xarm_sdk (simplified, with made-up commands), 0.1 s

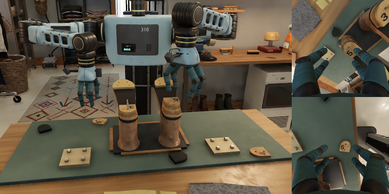R 416 -161 1008, 0 -1 -100, -100 -1 0, 59, tips 19 -38 131, 19 37 131, -19 38 131, -19 -37 131. L 572 184 1113, 0 -1 -100, -61 -79 0, 61, tips 18 39 131, 19 -39 131, -19 -39 131, -19 39 131. Base. Camera 1315 119 1383, -93 -6 -37, -7 100 0
right.set_servo_cartesian([416.4, -160.7, 1008.0, 179.8, -0.3, -89.5])
right.set_gripper_position(446)
right.move_thumb(18.7, -37.5, 130.8)
right.move_index(18.6, 37.3, 131.3)
right.move_middle(-18.6, 37.6, 131.0)
right.move_ring(-18.6, -37.3, 131.0)
left.set_servo_cartesian([572.5, 184.0, 1112.8, 179.9, -0.4, -37.8])
left.set_gripper_position(468)
left.move_thumb(18.4, 38.9, 131.4)
left.move_index(18.6, -38.8, 130.9)
left.move_middle(-18.6, -38.8, 131.2)
left.move_ring(-18.6, 38.9, 131.0)
base.move(0.0, 0.0, 0.0)

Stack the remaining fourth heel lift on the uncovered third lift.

right.set_servo_cartesian([401.4, -128.7, 964.5, 179.7, -0.4, -96.0])
right.set_gripper_position(450)
right.move_thumb(18.7, -36.9, 130.8)
right.move_index(18.6, 37.7, 131.3)
right.move_middle(-18.6, 38.0, 131.0)
right.move_ring(-18.6, -37.6, 131.0)
left.set_servo_cartesian([574.1, 241.1, 1098.1, 179.7, 0.1, -11.3])
left.set_gripper_position(472)
left.move_thumb(18.4, 39.1, 131.4)
left.move_index(18.6, -39.1, 130.9)
left.move_middle(-18.6, -39.1, 131.2)
left.move_ring(-18.6, 39.3, 131.0)
base.move(0.0, 0.1, 0.0)
